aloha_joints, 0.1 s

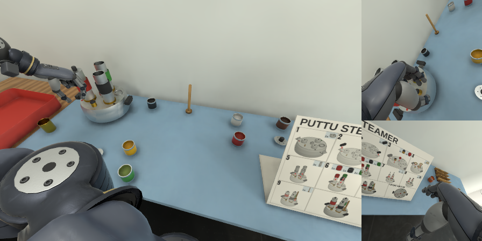R joints 98 88 -72 119 -96 81 -149, 451 -401 265, 0 0 -100, 100 0 0, 96, tips 15 -12 123, 21 106 124, 4 106 125, -13 107 122, -28 104 102. L joints 83 132 -76 95 122 -72 -48, 204 649 209, 0 1 -100, -99 16 0, 28, tips 15 -25 125, 24 -68 125, 6 -68 126, -10 -40 66, -21 -39 60. Torso joints 625. Base. Head 40 45. Camera 112 52 539, 54 45 -71, 64 -77 0
[1.443, 2.301, -1.318, 1.659, 2.126, -1.260, -0.831, 0.29, 0.015, -0.025, 0.125, 0.024, -0.068, 0.125, 0.006, -0.068, 0.126, -0.010, -0.040, 0.066, -0.021, -0.039, 0.060, 1.713, 1.540, -1.255, 2.069, -1.673, 1.415, -2.608, 1.00, 0.015, -0.012, 0.123, 0.021, 0.106, 0.124, 0.004, 0.106, 0.125, -0.013, 0.107, 0.122, -0.028, 0.104, 0.102, 0.625, 0.000, 0.000, 0.000, 0.697, 0.787]

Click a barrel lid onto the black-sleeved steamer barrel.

[1.511, 2.389, -1.434, 1.790, 2.137, -1.248, -0.933, 0.29, 0.015, -0.025, 0.125, 0.024, -0.068, 0.125, 0.006, -0.068, 0.126, -0.010, -0.040, 0.066, -0.021, -0.039, 0.059, 1.713, 1.541, -1.255, 2.069, -1.674, 1.414, -2.608, 1.00, 0.015, -0.012, 0.123, 0.021, 0.106, 0.124, 0.004, 0.106, 0.125, -0.013, 0.107, 0.122, -0.028, 0.104, 0.102, 0.625, 0.000, 0.000, 0.000, 0.697, 0.787]
